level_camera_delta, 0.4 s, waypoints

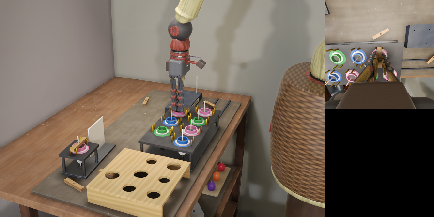R 58 573 1292, 0 100 -1, 39 1 92, 13. Base. Camera 687, 0 41 91, 100 0 0

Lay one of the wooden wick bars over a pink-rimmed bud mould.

R500501500500500500511 B500500500
